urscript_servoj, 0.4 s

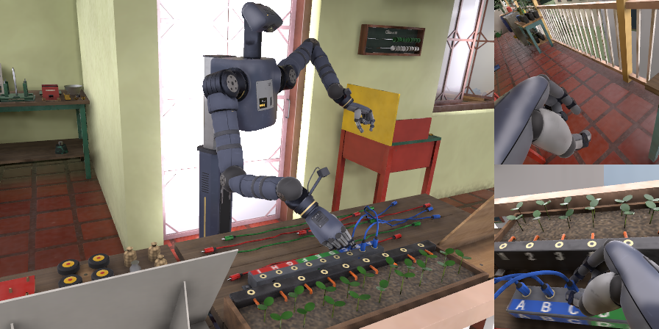R joints 19 12 22 85 30 -58 28, 644 -380 70, 45 54 -71, 77 -64 0, 2, tips 13 34 124, 16 58 126, 7 44 65, -10 42 57, -22 41 52. L joints 14 115 -42 140 20 -47 131, 419 414 212, 36 -15 -92, -74 -65 -18, 15, tips 15 -26 124, 15 -68 125, 7 -44 74, -10 -40 66, -22 -39 60. Torso joints 720. Base. Camera 919 -1349 611, -51 80 -32, 83 55 4
servoj([0.3379, 0.2158, 0.3887, 1.4809, 0.5271, -1.0110, 0.4908]) # right
rq_move(249) # right
set_thumb([0.013, 0.034, 0.124]) # right
set_index([0.016, 0.058, 0.126]) # right
set_middle([0.007, 0.044, 0.065]) # right
set_ring([-0.010, 0.042, 0.057]) # right
set_little([-0.022, 0.041, 0.052]) # right
servoj([0.2503, 2.0034, -0.7315, 2.4432, 0.3474, -0.8154, 2.2812]) # left
rq_move(215) # left
set_thumb([0.015, -0.026, 0.124]) # left
set_index([0.015, -0.068, 0.125]) # left
set_middle([0.007, -0.044, 0.074]) # left
set_ring([-0.010, -0.040, 0.066]) # left
set_little([-0.022, -0.039, 0.060]) # left
set_torso([0.720])
set_base([0.000, 0.000, 0.0000])

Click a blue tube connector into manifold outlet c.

servoj([0.3140, 0.2072, 0.4220, 1.4508, 0.6389, -0.9479, 0.4368]) # right
rq_move(255) # right
set_thumb([0.014, 0.044, 0.122]) # right
set_index([0.017, 0.051, 0.124]) # right
set_middle([0.006, 0.045, 0.064]) # right
set_ring([-0.010, 0.043, 0.057]) # right
set_little([-0.021, 0.041, 0.052]) # right
rq_move(214) # left
set_middle([0.006, -0.044, 0.074]) # left
set_ring([-0.010, -0.039, 0.066]) # left
set_little([-0.021, -0.039, 0.060]) # left
set_base([0.000, 0.000, 0.0002])
